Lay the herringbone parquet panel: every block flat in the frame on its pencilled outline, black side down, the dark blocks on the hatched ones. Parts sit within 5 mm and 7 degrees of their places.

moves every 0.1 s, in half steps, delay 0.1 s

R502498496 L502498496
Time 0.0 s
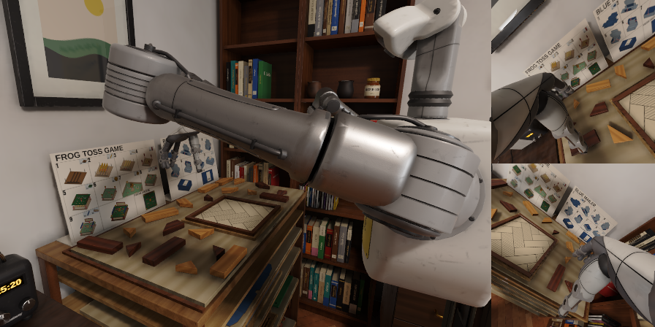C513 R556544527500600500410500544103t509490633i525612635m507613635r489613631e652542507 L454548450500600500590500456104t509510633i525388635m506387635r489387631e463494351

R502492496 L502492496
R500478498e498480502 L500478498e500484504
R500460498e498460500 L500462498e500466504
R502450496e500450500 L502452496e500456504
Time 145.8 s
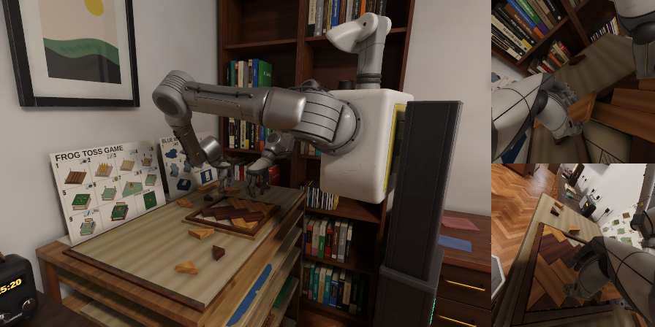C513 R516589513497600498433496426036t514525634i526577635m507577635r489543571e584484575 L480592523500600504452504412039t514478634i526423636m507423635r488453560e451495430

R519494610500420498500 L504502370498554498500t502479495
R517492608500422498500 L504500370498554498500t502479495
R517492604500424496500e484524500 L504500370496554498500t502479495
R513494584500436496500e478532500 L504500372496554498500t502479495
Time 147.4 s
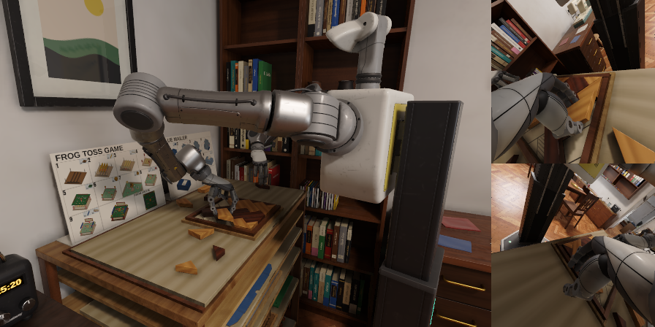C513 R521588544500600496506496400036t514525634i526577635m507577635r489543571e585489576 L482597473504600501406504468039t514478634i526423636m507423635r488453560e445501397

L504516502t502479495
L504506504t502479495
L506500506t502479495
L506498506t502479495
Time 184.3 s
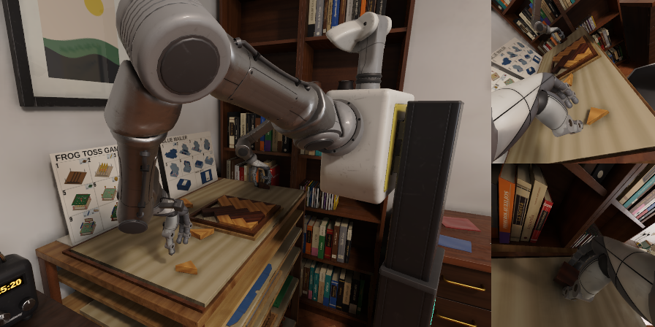C513 R523605594504600502591496541044t513520634i526581636m507581636r489543571e564503568 L458591406501600503476503403036t514476634i526423635m507424635r489456571e482484327

Rt500500499i500497500m500499500
R502500500t501508498i499497499m500497498
Rt501517496i499494498m500494497r500500497
Rt502523496i499491498m500491497
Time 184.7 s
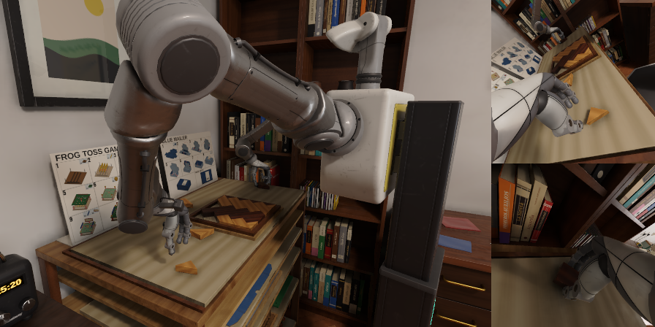C513 R523605594504600502591496541041t514520634i526578636m507578636r489543571e564504568 L458591406501600503476504403036t514476634i526423635m507424635r489456571e482484327

Rt502521496r500500497
R504490500t501520496i499490498m500490497r500500497
R504478500t501520496r500500497
R502468500t501520496r500500497
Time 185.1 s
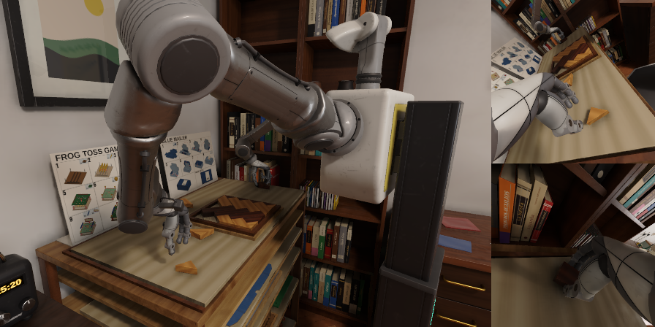C513 R523604594504600502591496541039t514523634i526578635m507578635r489543567e564503568 L457591406501600503476503403036t514476634i526423635m507424635r489456571e482484327

R502460500t501520496r500501497
R496456488500506500500t501520495m499490497r500501497
R484456468500518502500t501520495r500501497
R467466444498532500500t501520495r500501498
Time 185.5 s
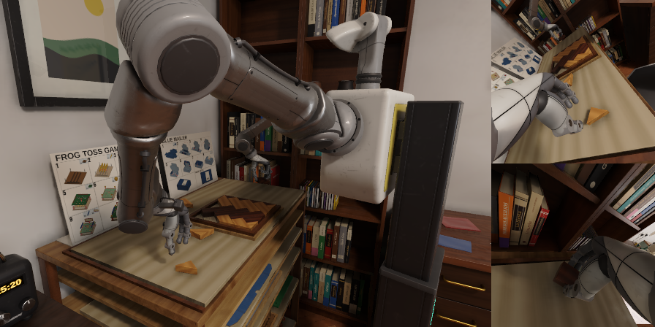C513 R522595592503600502593496537039t514523634i526578635m507578635r489544563e565497568 L458591406501600503476503403036t514476634i526423635m507424635r489456571e482484327

R451484421498544500500t501520496
R441496405500552500500t501519496r500501499
R439500399500554500500t501519496r499502499
R441500401498554500500t501520495
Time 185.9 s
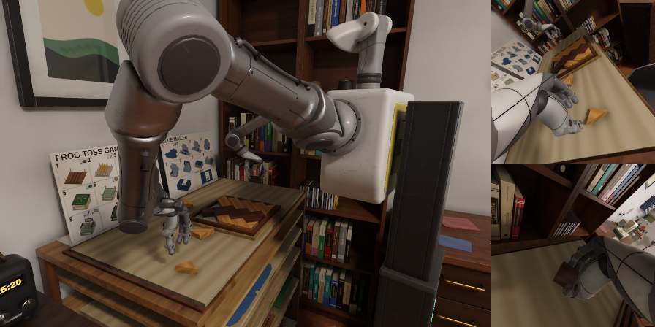C513 R511592575504600501600496504039t514523634i526578635m507578635r489546561e555503561 L457591406501600503476503403036t514476634i526423635m507424635r489456571e482484327

R443500401498556500500t501520495e449542455
R443500401500556502500t501520495
R441500399500556502500t501519496
R441500401498556502500t501519496
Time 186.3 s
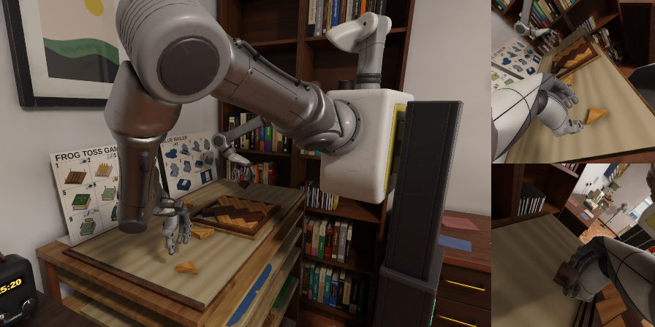C513 R497592553504600500593496464039t514523634i526578635m507578635r488547560e546511552 L458591406501600503476503403036t514476634i526423635m507424635r489456571e483484327

R441500401498554502500t501520496
R441500401498554502500t501520496
R441500401498556502500t501520495
R441498401500556502500t501520495
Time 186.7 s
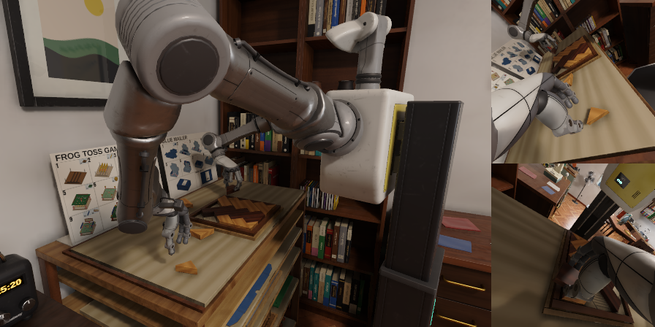C513 R485592534503600498574496433039t514523634i526578635m507578635r488547560e541516546 L457591406501600503476503403036t514476634i526423635m507424635r489456571e483484327

R441498401500556502500t501520495
R449500411498550502500t501519496
R461500431498538502500t501519496
R477498458498524504500t501519496
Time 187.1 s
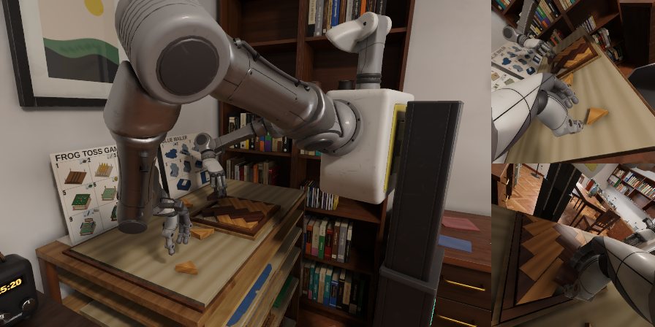C513 R471592511503600497539496408039t514523634i526578635m507578635r488547560e537520539 L457591406501600503476504403036t514476634i526423635m507424635r489456571e483484327

R492498482t501520495 L504498502
R502500498500502502500t501520495
Rt500520495
Rt500519496
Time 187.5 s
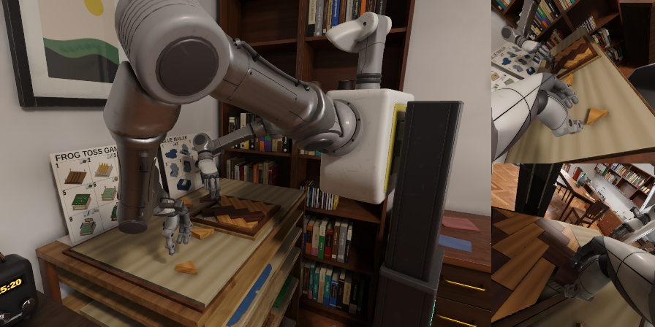C513 R468592508502600497533496406039t514523634i526578635m507578635r488547560e537520539 L458591406501600503476503403036t514476634i526423635m507424635r489456571e482484327

Rt500519496
Rt500519496
Rt500520495 L502498500
Rt500520495
Rt500520495 L502498500
Rt500519496
Rt500519496
R504500500t500519496 L506500498
R504510500t500520495 L520514496500498500500
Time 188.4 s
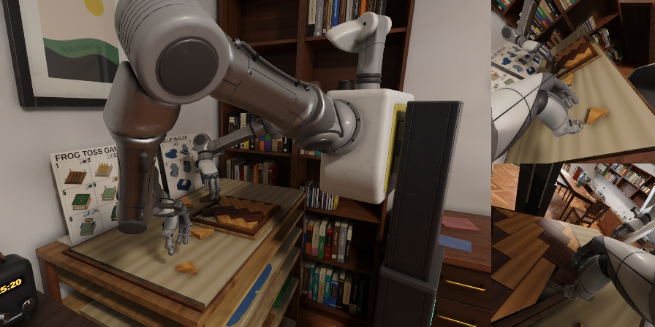C513 R468593508501600497533496406039t514523634i526578635m507578635r488547560e537520539 L457591406501600503476504403036t514476634i526423635m507424635r489456571e482485327

R502522500t500520495 L536528494
R502526500t500520495 L536534492500498500500
R504524500t500519496 L526534494500498500500
R508516498t500519496 L514534498
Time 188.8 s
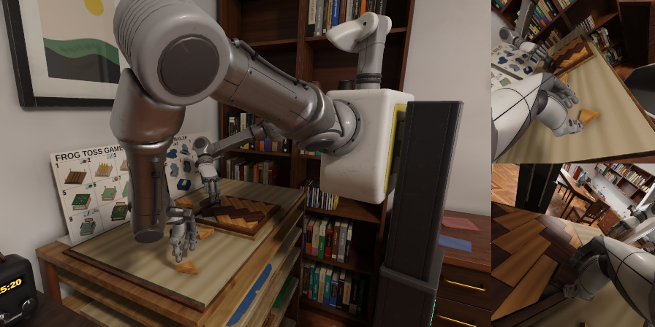C513 R468598508502600497533496406039t514523634i526578635m507578635r488547560e536525537 L463598404501600504478504403036t514476634i526423635m507424635r489456571e481486327

R510506496t500519496 L508532500
R510500496t500520496 L504526500
R512498496t500520495 L502518498
R510498498t500520495 L502508500
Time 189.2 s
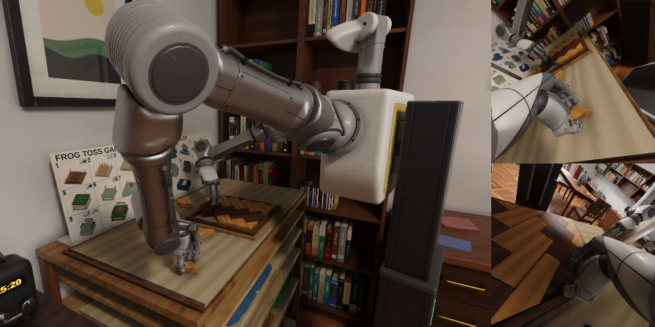C513 R469600507502600497533496406039t514523634i526578635m507578635r488547560e537525538 L464604404501600504478504403036t514476634i526423635m507424635r489456571e479488329

R508498500t500520495
Rt500519496
R504498500t500519496
Rt500519496
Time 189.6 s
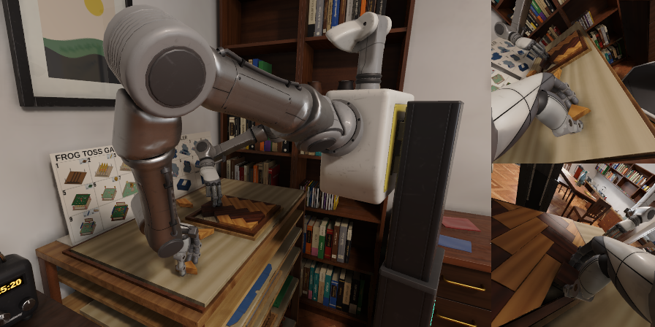C513 R470600507501600497533496406039t514523634i526578635m507578635r488547560e538525539 L464605404501600503478504403036t514476634i526423635m507424635r489456571e478489329

Rt500520496
Rt499520496
Rt499520495
R504498500t499515497i499492499m500493498 Lt500497500i500502500m500502500
Rt500505499i500497499m500497499 Lt501494500i500505500m500505500
Rt500499500i500501500m500501500 Lt501494500m500505500
Lt501495500i500505500m500505500
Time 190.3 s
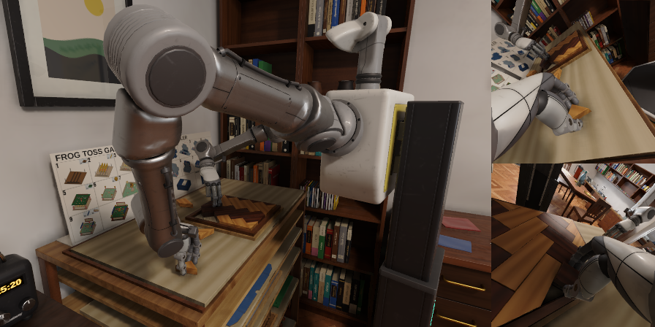C513 R470600507501600497533496406040t514521634i526578635m507578635r488547560e538525539 L464605404501600503478504403029t515472634i526426635m507427635r489456571e478489329

Ri500501500m500501500 Lt501495500i500505500m500505500
Rt500499500i500501500m500501500 Lt501496500i500505500m500505500
Rt500498500i500503500m500503500 Lt500499500i499501500m500501500
Rt499494500i500506500m500506500r500498503 Lt501494498i499502499m500502498r500500499
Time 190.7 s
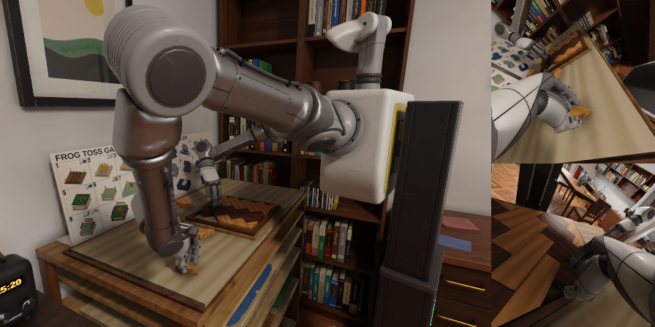C513 R470600507501600497533496406044t514520634i526581635m507581635r488547560e538525539 L464605404501600504478504403022t515469635i526431636m507431636r489456571e478489329

Rt499495500r501497507 Lt501489496i499504498m500504497r500500497
Rt500497500m500503500r501497507 Lt501486496i499506498m500506497
R504496500r500499506 L504496500t501488496r500500497
R504486500t500501500r500500504 L504486500t501488497r500500497
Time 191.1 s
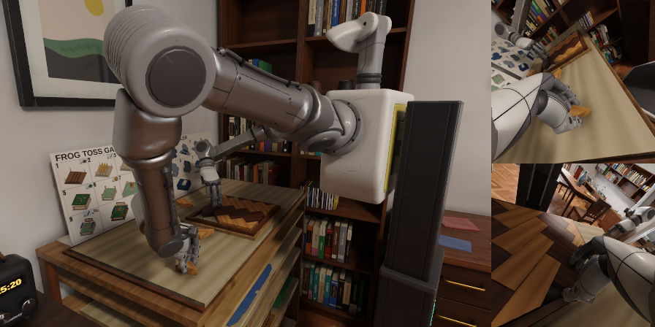C513 R470600507501600497533496406054t513515634i526586635m507586635r489544568e538525539 L464605404501600503478504403020t516467634i526431635m507431635r489456568e478489329

R504474500r500500503 L502472500t501489497r500500497
R506464500 L502462500t500489497i499507498r500500497
R508462500 L502456506t500489497r500499497
R522472514r500500501 L504456526500510500500t500489497r500499497
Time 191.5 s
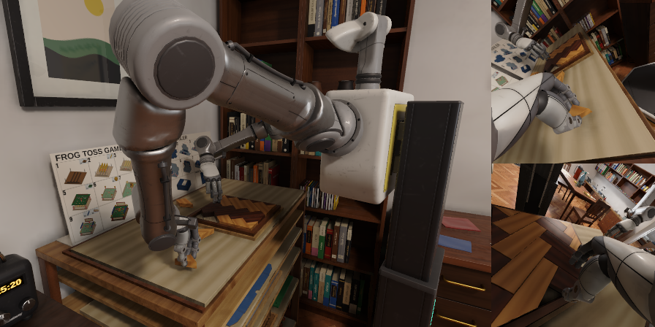C513 R470593507501600497533497406053t513516634i526586635m507586635r489544571e538520542 L464598405501600503478504403020t516467634i526431635m507431635r489456564e482486327

R544486531e529474544 L505460550500524500500t500489497r500499497
R569494551 L505474582500538500500t500489497r500499498
R587492565 L505490608500548500500t500489497e411534579
R597492571 L506498618498552498500t500489497r500498499
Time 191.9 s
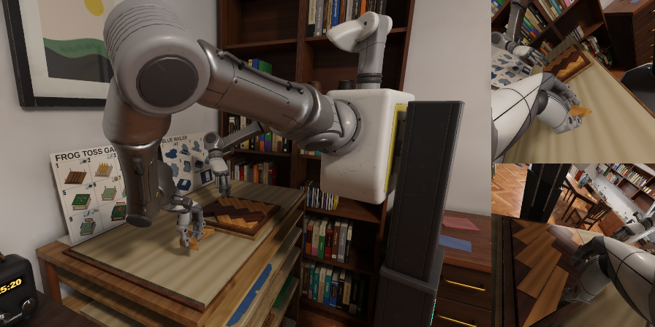C513 R481591515501600497533497406053t513516634i526586635m507586635r489544571e545515551 L465593417501600503458504409020t516467634i526431635m507431635r489455561e477488331

R599490571 L506496618500554500500t500489497
R599490569 L508496614500552500500t500489497
R599488569 L508496614500552500500t500489497
R597490569 L508496616502552500500t500489497
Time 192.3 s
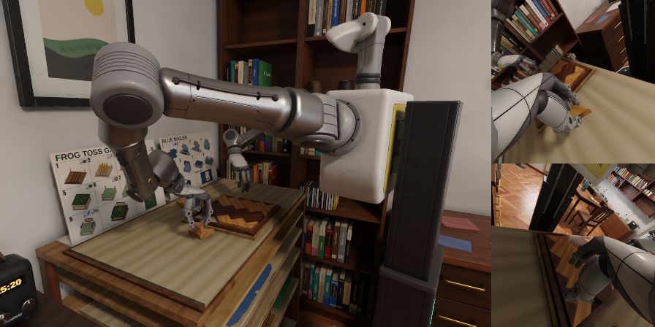C513 R501589530500600497533497406053t513516634i526586635m507586635r489544571e564509568 L465593443503600502426503433020t516467634i526431635m507431635r489453560e457494354

R593492567 L508498616502552500500t500489497
R577494557 L508498616500552502500t500489497
R557494541 L508498616500552502500t500489497
R532496522 L506498614500552502500t500489497e492520664
